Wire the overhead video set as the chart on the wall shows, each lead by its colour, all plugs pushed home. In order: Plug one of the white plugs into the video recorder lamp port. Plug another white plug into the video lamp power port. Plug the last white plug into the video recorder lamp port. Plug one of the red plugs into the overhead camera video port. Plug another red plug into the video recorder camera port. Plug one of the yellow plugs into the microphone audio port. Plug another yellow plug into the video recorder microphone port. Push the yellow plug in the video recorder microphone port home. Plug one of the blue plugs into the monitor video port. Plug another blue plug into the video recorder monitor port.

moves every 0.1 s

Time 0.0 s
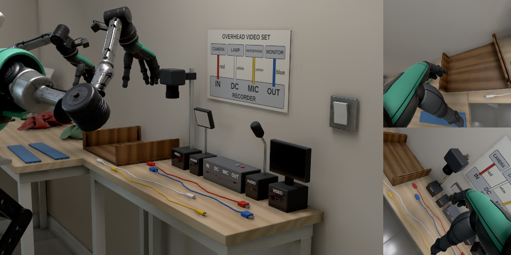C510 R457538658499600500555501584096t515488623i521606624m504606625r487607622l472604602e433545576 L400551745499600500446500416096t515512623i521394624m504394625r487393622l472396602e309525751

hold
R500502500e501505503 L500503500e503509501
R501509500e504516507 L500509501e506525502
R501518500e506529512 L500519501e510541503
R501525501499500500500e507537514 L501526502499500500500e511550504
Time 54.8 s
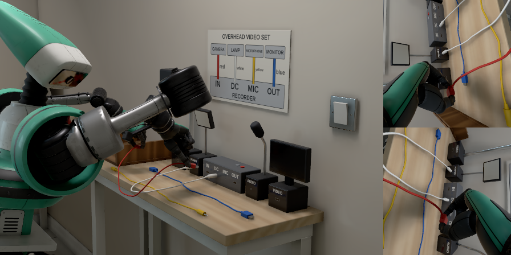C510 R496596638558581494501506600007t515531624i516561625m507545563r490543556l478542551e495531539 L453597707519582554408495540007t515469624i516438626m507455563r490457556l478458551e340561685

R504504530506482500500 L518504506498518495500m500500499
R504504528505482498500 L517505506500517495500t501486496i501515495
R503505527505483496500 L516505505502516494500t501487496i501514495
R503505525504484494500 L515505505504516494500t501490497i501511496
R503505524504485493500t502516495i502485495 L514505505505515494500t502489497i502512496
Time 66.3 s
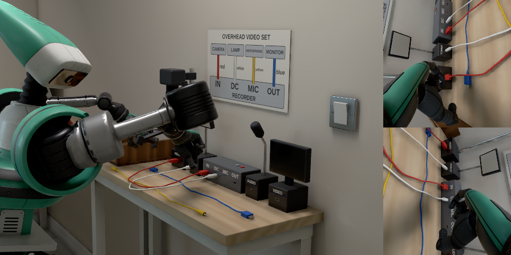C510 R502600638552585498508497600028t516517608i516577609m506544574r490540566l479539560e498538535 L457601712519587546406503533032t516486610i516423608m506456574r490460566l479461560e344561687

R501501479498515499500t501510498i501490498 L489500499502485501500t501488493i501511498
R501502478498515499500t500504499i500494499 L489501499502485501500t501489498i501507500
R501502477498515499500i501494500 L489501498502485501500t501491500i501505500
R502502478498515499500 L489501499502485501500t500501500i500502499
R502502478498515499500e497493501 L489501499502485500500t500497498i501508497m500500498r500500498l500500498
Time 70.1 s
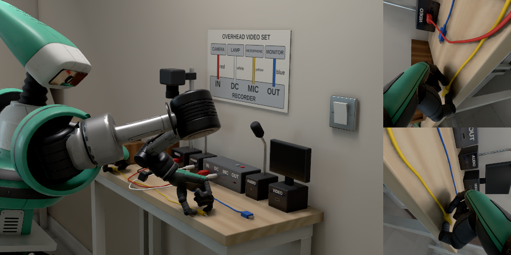C510 R506621593536579450583498556008t517531606i518564608m506544574r490540566l478539560e500543534 L430621710467580549417500445008t517469606i518436607m506456574r490460566l478461560e343564686

R500503500i501495500 Li501505500
R500503500499500500500
Rt501501500i501495500 Lt500499500i500505500
R499503499t500502500i500496500 Lt500498500
R499502499t500503500 L499502499t500497501i500503501
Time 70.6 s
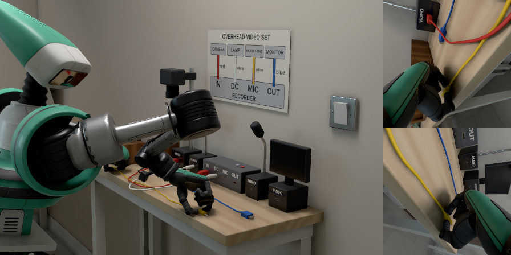C510 R506621593536579450583498556003t517533606i518559607m506544574r490540566l478539560e500543534 L430621710467581549417500445003t517466606i518440607m506456574r490460566l478461560e343564686

R499498499t500503500 L499498500
R499494499t501499500i500499500 L498494500t501500500i500501500
R500490499t501501498i501497498m500500499r500500499l501500498 L498491500t501498498i501503498m500500498r500500498l501500498
R500490500t501503498i501496498m500500497r500500497 L499489500t501497497i501503497m500500497r500500497
R500493500t500502499i500499499l501500497 Lt500499499i500501499m500500497l501500497
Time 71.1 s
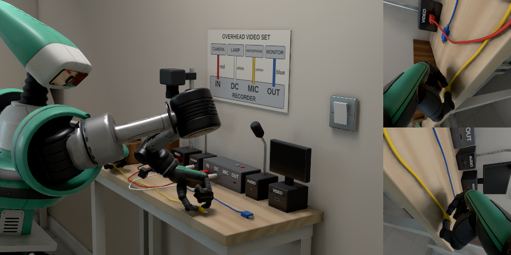C510 R506618593536579450583499556002t518534606i519558607m506544573r490540565l479539559e500542533 L429618709467581549417499445002t518465606i519442607m506456572r490460565l479461558e342563686

Rt500502500i500498500m500500497r500500497 L501497500t500498499i500502499m500500497r500500497
Rm500500497r500500497l500500498 Lm500500497r500500497l500500498
Rm500500497l500500498 Lm500500497l500500498
Rt500503499i500497499m500500497r499501498 Lr500499498l500499498
R498495499t500505498i501495498l500501498 L498495499t500496498i501505498
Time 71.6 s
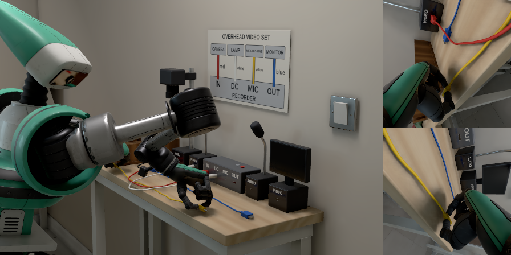C510 R506617593536579449583499556002t517534606i518558608m506544568r490540561l479539555e500542533 L430618709467581549417499445002t518465606i518442607m506456568r490460561l479460555e342563686

R496486499t500506497i501494497m500500497r500501498l500501498e497491497 L497486497t500493497i501507497m500500498r500499498l500499499e499499499
R493474498m500500497r500501498l500501498e496485493 L495474494t501492496i502508496m500500497r500499498l500499498
R489463497t501507497m500500497r500501497l500501498e494481492 L493463491r500499497
R485456495499500502500t501506497m500501498l500501498e494480487 L490456489499500502500m500499498l500499498
R482454494497500505500t501507497r500501498l500501498e492478488 L488454488497500505500t501491496i501508496m500499498r499499498
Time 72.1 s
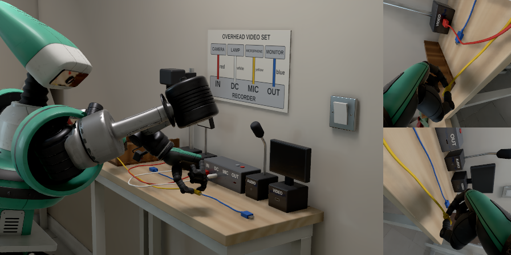C510 R501604592535579449583499556002t517534606i518557608m507544564r490542557l478541552e498535529 L427604706466581549417499445001t518465606i520442607m506456565r490458557l478459552e339562684

R482460492495499509500t501508496i502493496r500501499e489475488 L489461488494500509500t501490495i501510495
R483471492493498513500t501509496i502492496m500500499e489479491 L492473488492501513500t501488494i501511494l500500499
R490484496493494513500t501510495i502491495 L502486486492506513500t501487493i501512493r500499499
R500493503496489510500t501511495i501490494 L517494482493511508500i502513492
R509498508500485506500t501509496i501491495r500501499 L529499479494515503500t502487493i503512493m500500499
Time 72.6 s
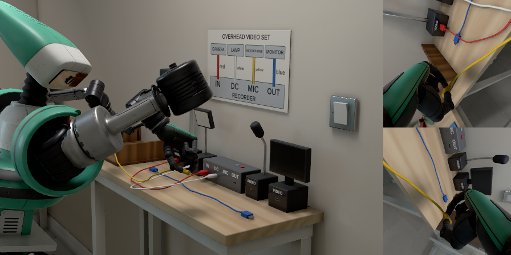C510 R495591590526579444576519562001t517535606i519557608m507545563r490542556l478542551e495527523 L426592699457579543414479453002t517465606i518442608m506455563r490457556l478458551e345559687

R513501510504483504500t501505498i500494497 L535502478495517500500t501492497i501508496
R515503511505483503500t501507497i501493496 L536504478495518499500t501494497i500507496
R515504512505482502500 L536504478495518498500t501494497
R515504512505482502500t501508496i502492496 L536504478496519498500t502492496i501508495
R515503512506482502500t501509495i502491495 L536504478496519497500t502491495
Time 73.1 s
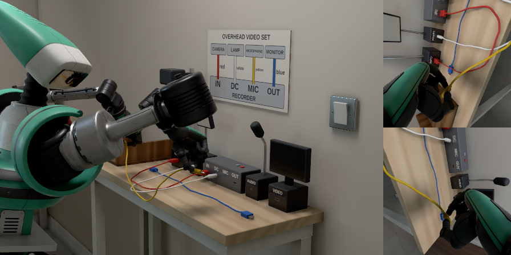C510 R502593596536584459553518583002t517535607i519557608m507545563r490543556l478542551e496533514 L445593688472583547404477483002t517465607i518442608m506455562r490457556l478458551e357557690

R516503511506483502500t501510495 L536504479496518497500t502490495i502509495e521496503
R516503511506483502500 L536504479495518497500t502489494i502510494e522496502
R516504512506482502500 L536503479496518498500e523496502
R516504512505482503500 L536504479496518498500
R516504512505482503500 L536504479496518497500t502490495
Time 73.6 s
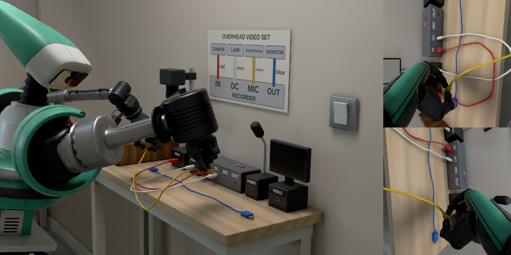C510 R510595603542588478524512596001t517535606i519557608m507545563r490543556l478542551e497540506 L464595678490587548403480515002t517465607i519442608m506455562r490457556l478458551e369555691

R516504512505483503500 L536505479495518497500
R516503512506483502500 L536504480495519497500
R516503511506482502500 L536504480496519497500
R516504511505482501500t501509496 L535504480497518497500
R516504511505483499500 L534505480499517497500e526501496
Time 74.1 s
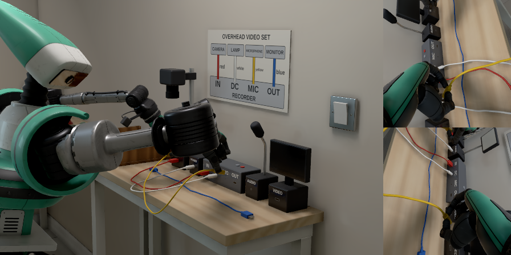C510 R518597610541591498493505600001t517535607i519557608m507545563r490543556l478542551e498546503 L483598667508590542412486546002t518465607i519443608m506455562r490457556l478458551e382557691

R514505511505484497500 L533505482500517496500
R513505510504485496500 L531505483502517496500
R512506509503486495500 L528506483504516496500
R512505509503486493500 L526506484505515495500
R511506508503486492500 L525506485505514495500
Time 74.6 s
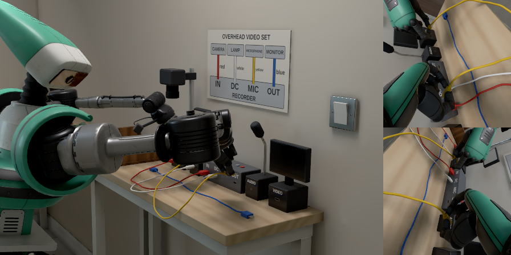C510 R525600616546588515468500595001t517535607i519557608m507545563r490543556l478542551e499550504 L499600658525588541428488568002t518466607i519443608m506455562r490457556l478458551e394558688

R511506508503487492500 L525506485505514495500
R510506508503488493500 L524505485506514495500
R510506508503488493500 L523505486506514495500
R509505507503489494500t501506497i500494496 L520505488505512495500e515502493
R507504505502491495500t501505498i500495497 L515503491503509496500
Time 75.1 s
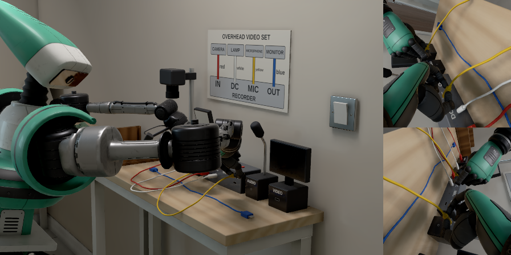C510 R530603621551581530448501585002t517535607i519557608m507545563r490543556l478542551e500555506 L512603652541581542445486582002t518466607i519443608m506455562r490457556l478458551e404561684

R504502503501495496500t501504498i500496497 L509501494502505498500
R501501501501498498500m500500501r499500501 L504500497t499492496i501507496
Rl501500501 L501500499500501499500t499495498i501504498
Rt501505498
R500499500i501495497 Lm500500501
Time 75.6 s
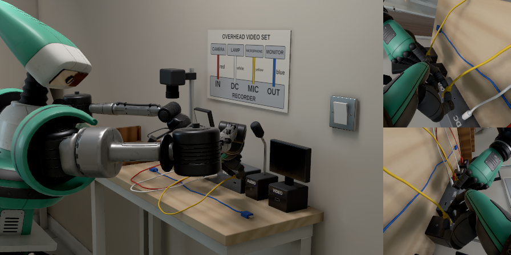C510 R531603622552579534444501583002t518534607i518558608m506545563r489543557l478542552e501557506 L514604650545579541449486585002t517465607i519442608m506455562r490457556l478458551e406561683

Rt501506497i501494497l500500499
Rm500500499r500500499
Rt500506497
R499499500499500500500
hold
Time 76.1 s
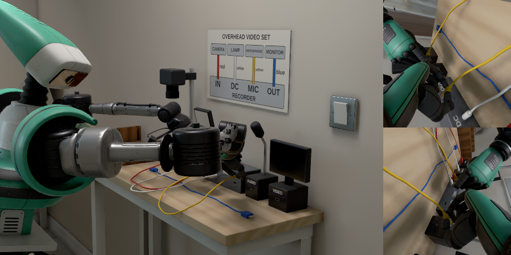C510 R532603622552579534444501583002t518534607i518557608m507545563r490543556l478542551e501557506 L514604650545579541449486585002t517465607i519442608m506455563r490457556l478458551e405561683

hold
hold
R501508501500499502500e501500503 L501507501499499502500
R502517502499499503500 L503515503498498504500
R503524503498499504500 L505522504498498505500
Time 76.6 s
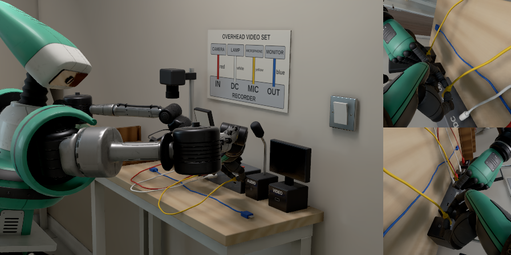C510 R532606622550580533443501582002t518534607i518557608m507545562r490543556l478542551e501557507 L515607650543581540448485584002t517465607i519442608m506455563r490457556l478458551e407562683

R504524504498499504500 L506522505498498505500
R505520505499499503500 L507518505498499504500
R506513505 L507511505499499502500
R505506503 L505504503
hold
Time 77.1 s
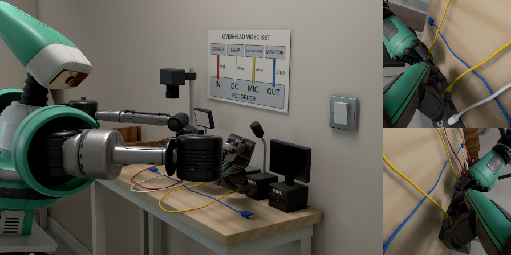C510 R534615625546583532442500582002t518534607i518557608m507545562r490543556l478542551e502561512 L518614653537584539447484583002t517465607i519442608m506455563r490457556l478458551e410566680

R500499500500500500500
hold
hold
R502500501t501509496i502492496m500500501l500500501 L502500501500499500500t502492496i501507496r500500501l501500501
R505500503500501499500t501511494i502490494 L505500503500498499500t502489494i502510494
R506500504i502489494 L506500504
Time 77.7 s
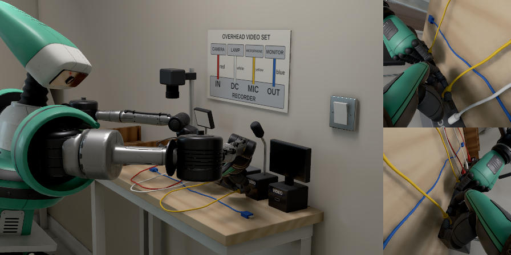C510 R535615625546583532442500582002t518535607i519557608m507545563r490543556l478542551e502562513 L519614654537584540446485583002t517465607i519442608m506455563r490457557l478458551e411566680

R506499503t501511494l501500500 L506500504t502488494i502511493r500500499
R505499503m500500499 L505500504l500500499
R506499502 L504500503
Rt501513493i503488493 L503500502t501486493i498512492
Rt501515491i503486491 Lt502484491i499514491
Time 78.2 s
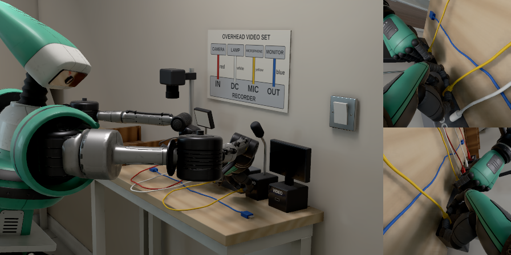C510 R537615627547582532443501582001t518535606i520557608m507545562r490543556l478542551e502562515 L521614655537584540445485582000t518465606i523443608m506455563r490457556l478458551e412566679

Rt501517490i502484489 Lt502482489i499516489
Rt502519489i500483488 L502500502t503480487i501518487
R502500501t503521487i503481486 Lt504477484i505520485
Rt503523485i504480485 Lt503476484i505521485
Rt504524484i505479485
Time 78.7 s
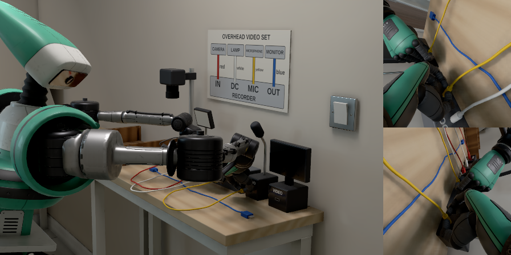C510 R537615627547582532443501582001t517535607i519557608m507545562r490543556l478542551e502562515 L521614655538584540446485583002t518465607i519443608m506455563r490457556l478458551e412566679

R503500501501502498500 L501501503502499498500t503476483m500500499
R502500501503503495500 L501500503503498495500e496496503
R502500501504504494500 L501500502505498493500
R501500501505504494500 L500499502505498492500
R501500501504505493500e499492495 L500499502505499491500
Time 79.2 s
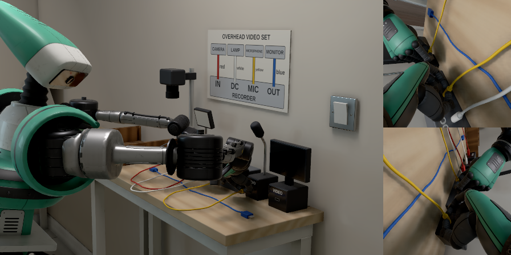C510 R537615627553578534446500584001t518535607i519557608m507545562r490543556l478542551e502561513 L522614655543578545443485581001t518465607i518443608m506455562r490457556l478458551e410565680

R501499501504504493500 L500499502505499491500
R503499501504503495500 L501498503504499493500
R505499501 L502498505503499496500
R508499501 L504498506501499498500
R510499503 L506499508
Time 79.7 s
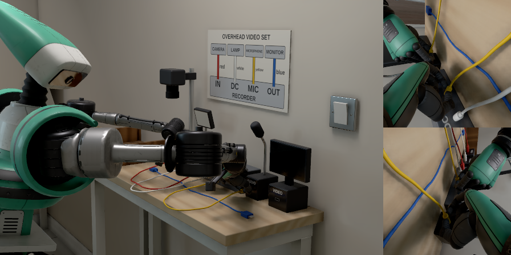C510 R538615628560572535449500586001t519535607i519557608m507545562r490543556l478542551e502560512 L522614655550571549441486580001t519465607i518443608m506455562r490457556l478458551e408566681

R511500504 L508500509500499499500
R512500504 L510501510
R512501503 L509502510
R510502503
Lt501476483i504519489
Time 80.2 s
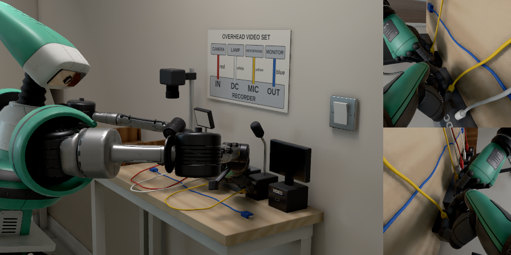C510 R540614629560572535449500586001t520535607i519557607m507545562r490543556l478542551e502560513 L523613656550571549441487579001t520465607i519444606m506455562r490457556l478458551e409566681

Rt500523483
hold
L505503507t500483490i502513494
L504502505t500496498i501504499
L503502504t500501500i499500500
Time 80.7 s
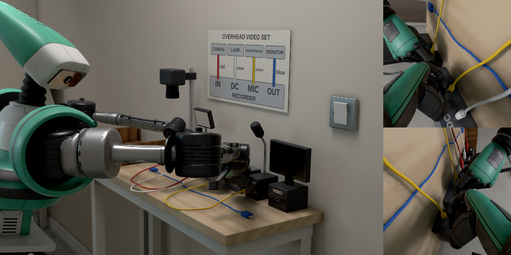C510 R540614629560572535449500586001t519535607i519557607m507545562r490543556l478542551e502560513 L524613657550571550440487579001t519465607i520444606m506455562r490457556l478458551e409566681

Lt500502500i498499500
Lt500503500i499498500
L501502502t500504500i500497500
L500502501
L499502500497502499500i500498499
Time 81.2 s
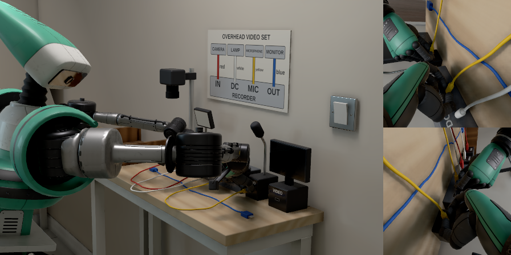C510 R540614629560572535449500586001t519535607i519557607m507545562r490543556l478542551e502560513 L524613657550571550440486579006t519469607i519440606m506455562r490457556l478458551e409566681

L497503499495503498500
L496503499494503497500i500499501m500501503r500501502l500501502e490502506
Re500496502 L496504499494503497500t499500500i499499502m500501506r500501504l500501503
L497503499494503497500l500501503
L498503499495503497500m500500506
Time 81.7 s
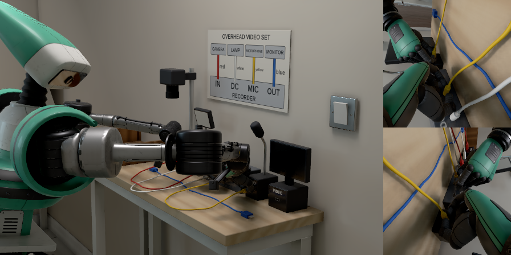C510 R540614629560572535449500586001t519535607i519557607m507545562r490543556l478542551e502559513 L522614656556572541444497583007t519469607i518438607m506456567r490458559l478459553e405568683

L499503500t499500499r500500502l500500502
Lm500500502
Lm500500501r500500502
Lr500500502l501500501
hold
Lt500501501r500501501l500500501
L502501501t499497501i500503501m500500503r500502504l500501504
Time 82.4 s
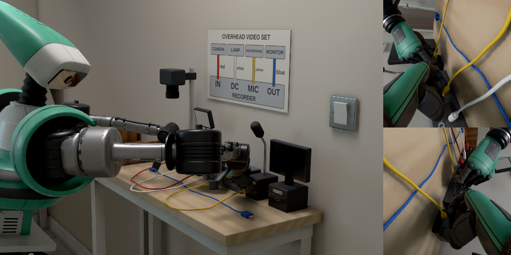C510 R540614629560572535450500586001t519535607i519557607m507545562r490543556l478542551e502559513 L521615656558572538445500584006t518468606i518438608m506456571r490459563l478460556e403569684

Lt500496500i501505500
L503500501t500496500i500501500
Rt499523483 Lt500497500i500499500
L503500502t500501499i500502499
L504500504499500500500t501493495i502512494m500500498r500499498l501500498
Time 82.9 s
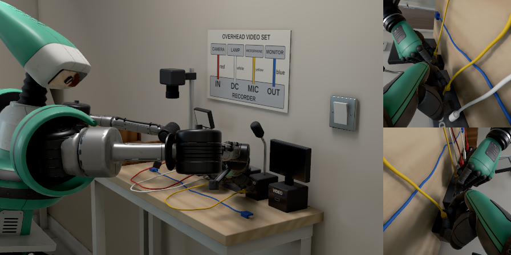C510 R540614629560572535450500586001t518535607i519557607m507545562r490543556l478542551e502559513 L522614656558572538445500584002t518465606i518440608m506457574r490460566l478461560e404569684

L505500505t502484490i504519489m500500497r500500497
Lt503480487i505521485m500500497r500500497l501500497
Lm500500497r500500497
Lt502480487i505522485m500500497r500500497l500500498
Lm500500497r500500497l500500498
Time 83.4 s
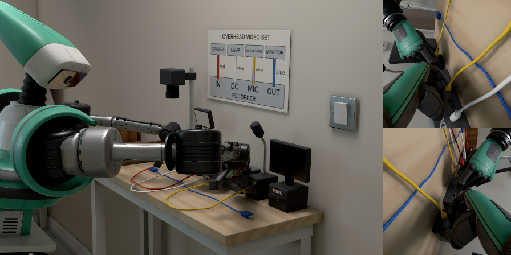C510 R540614629560572535450500586001t518535607i519557607m507545562r490543556l478542551e502559514 L522614656558572537445501584000t518464605i518441608m507456569r490460562l479460556e404569684

Lm500500497r500500497l500500498
L503502504500497500500m500500497r500500497l501499498
L504502504500494500500
L506502505500494500500m500500497r500499498l500499498
L508502508
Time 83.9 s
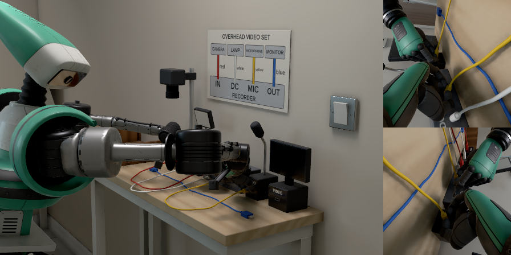C510 R540614629560572535450500586001t518535607i519557607m507545562r490543556l478542551e502559514 L522614656556572540441501581000t519464606i519442608m507456564r491460558l479459553e404569683

L509502510
L510502511m500499499r499499499l500499498
L509503511t501479486i504521487
L507503510
Lr500499499
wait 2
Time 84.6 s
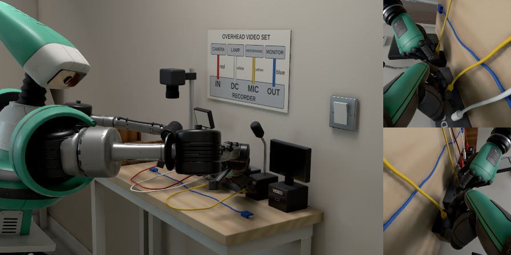C510 R540614629560572535450500586000t517535607i519557607m507545562r490543556l478542551e502559514 L524613657556572540441501581001t519464606i519442606m507455563r490458556l478458551e406569683

R504501501t500516489i503486492 L504503506t500486491i502514492
R502500500t500504498i501496499 L503502503t500496498i500504498
Rt500499500i500501500 L502502502t500501500i499500500
Rt501498500 Lt500502500i499498500
Rt500497500i499503500 Lt500503500
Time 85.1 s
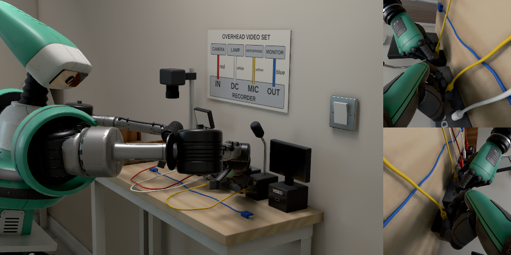C510 R541614629560572535450500586002t517534607i519558607m507545562r490543556l478542551e502559513 L524614657556572541440501580003t519466606i519441606m507455563r490458556l478458551e406569683

R499500500t500496500 L500501501t500503501i500497500
R494494497t500494501i499507500m500499503r500499502l500499501 L496496498t500505501i500495501m500501503r500501502l500501501
R489488494t500496500m500499507r500500504l501498505 L491490495t499504500i499495501m500500506r500501505l500502505
R485481490m500499509r500499503l500499503 L485482491m500502507l500501504
R483479487499502501500r500498506l501498503 L481479489500499500500t499501500m500500506r500501506l501502504e489489506
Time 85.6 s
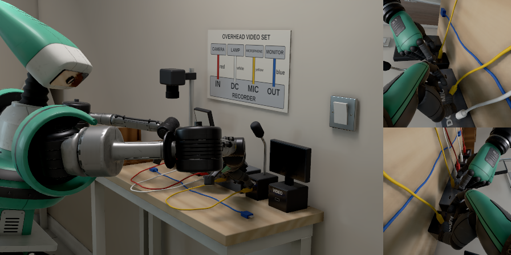C510 R536609626560572535450500587011t517529607i518565607m507543570r490542560l478540555e501557510 L520609655556572541440501580010t518471606i518436607m507457570r490459561l478460555e403567684

R486480484498506504500m500500505l501498503 L479480493498494502500t499500500m500500505l501501504
R490484481498511506500r500500503 L479484497496490505500r500500504l501501504
R495488479497513508500r500500502 L480489501494487506500m500500502r500500502
R497490480497514508500r500500502l500500501 L481491503494486506500r500500502
R499490480497514508500l500500501 L482492504494486507500l500500501
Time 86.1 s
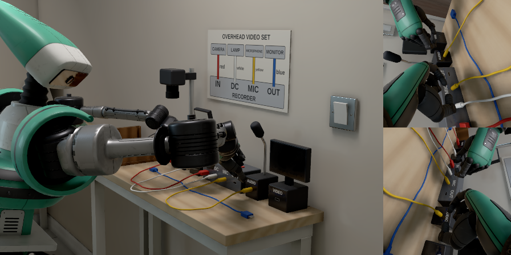C510 R533603615557580520468499595011t517529607i517565607m507543574r490540565l479538558e499552502 L510603654542579544426501567010t518471606i518435607m507457574r490460566l479461559e398564687

R499490480497514508500r500500502 L482492505494486507500
R499491482497513508500r500500501l500501501 L483493504495488506500
R498493485497512507500 L486494504495489505500
R499495488498509505500 L490495503496492504500
R499496491498506503500 L492497502498494503500
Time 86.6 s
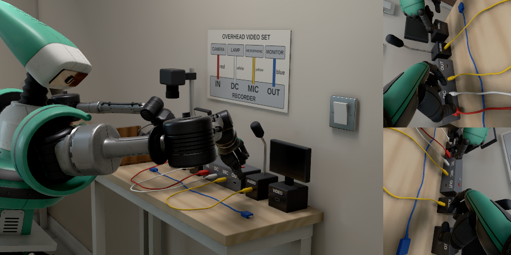C510 R532599607550586506488500599011t517529607i517565607m507543574r490540566l478539559e497550498 L502600656526586543415500552010t518471606i518435607m507457574r490460566l479461560e395561688

R500498495499503502500
L498499500500499501500
hold
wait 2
Lt500501502i499498503
Lt501507509i498491511
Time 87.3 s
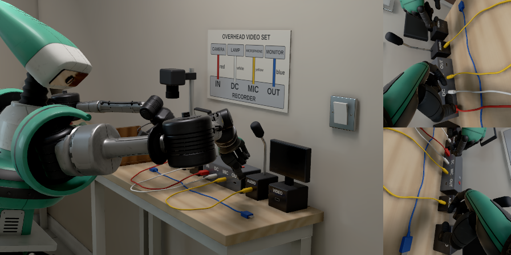C510 R532599606550587504489501599011t517529607i517565607m507543574r490540566l478539559e497550497 L501600656524587544414498551011t518471607i518435608m507457574r490460566l479461560e395561688

Lt501522517i497476517
Lt500531516i498468513
Lt498531508i500474505
Lt497521500i501486500
Lt497510498i500493499
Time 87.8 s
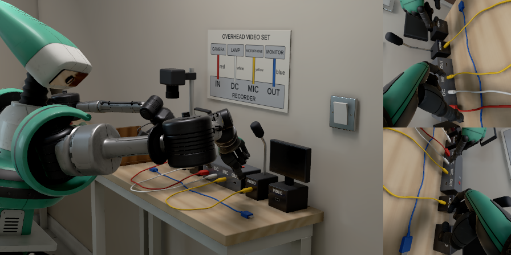C510 R532599606550587504489501599011t517529607i517565607m507543574r490540566l478539559e497550497 L501600656524587544414498551066t517508624i515398625m507457574r490460566l479461560e395561688

Li500496499
hold
Rt500499501i499501503
Rt501493508i498509511
Rt501480517i497524517
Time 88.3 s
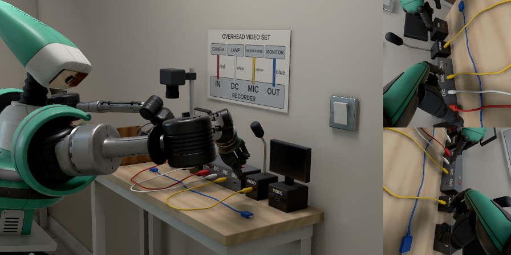C510 R532599606550587504489501599018t518524612i516571616m507543574r490540566l478539559e497550497 L501600656524587544414498551072t515512623i515394624m507457574r490460566l479461560e395561688

Rt501470516i499532513
Rt498470508i500526505
Rt497478500i501514499
Rt497489498i500507498
hold
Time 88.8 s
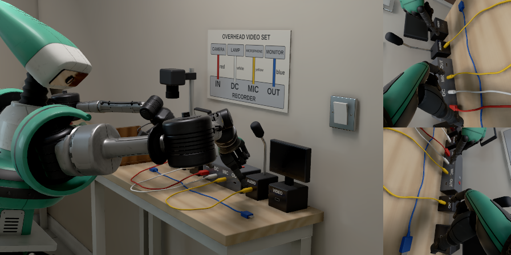C510 R532599606550587504489501599070t515489623i515605624m507544574r490540566l478539559e497550497 L501600656524587544414498551072t515512623i515394624m507457574r490460566l479461560e395561688

hold
R500501499499503499500t500507501i500490502 Lt500497501i500503501
R500503498499507498500t500513501i500484502 Lt500492501i500509502
R500504497499509497500t500516501i500483501 Lt500489501i500511501
R499504497499510497500t500513500i500488500e501496505 Lt500488500i500512500
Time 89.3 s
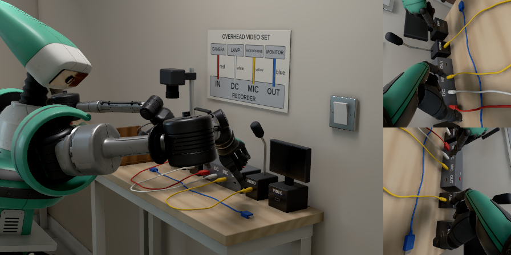C510 R532600605552585499499502600049t515502624i515589625m507544574r490540566l478539559e497550498 L501600656524587544414498551057t515502624i515405625m507457574r490460566l479461560e395561688

R500504496498511497500t500513500i500488500 Lt500489500i500512500
R500504497498511497500t500514500i500487500 Lt500488500i500513500
R500505497499511497500t500513500i500488500 Lt500486500i500513500
R500506497499511496500t500510500i500495500 Lt500487500i500512500
R500506496498511496500t500502500i500496500 Lt500489500i500510500
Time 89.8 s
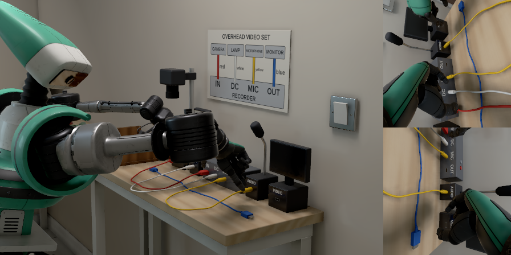C510 R533603603556582486518504598023t515520624i515574625m507544574r490540566l478539559e498549501 L501600656524587544414498551028t515483624i515424625m507457574r490460566l479461560e395561688

R499505496498511497500t500501500 Lt500492500i500505500
R500505497499512497500t500499500i500499500 Lt500499500i500503500
R500505497499512497500t500511498i501489498m500500499r500500499l501500499 Lt500498500
R500505497498511497500t500502500i500499500m500500501r500499500l501500500 Lt501493498i501510498r500500499l500500499
R500505496498511497500t500508499i501492499m499500500r500500499 Lt500498500i500501500r499500500l500499500
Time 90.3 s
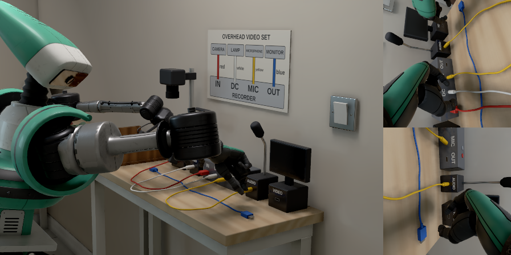C510 R533605601556579473538505593015t515525624i516567625m507543574r490540566l479539559e500549506 L501600656524587544414498551016t515475624i516433624m507457574r490460566l479461559e395561688

R500505496498511497500t500497501i500505501m500500501r500500501l500500501e503497514 Lt501492499i501507499r500500499l500500499
R500505496498511497500e503496514 Lt499503501i499496501r500500501l500500501e500497500
R501505497498511497500i499505501 L500500500
R501504497499511496500
R500507496498511497500
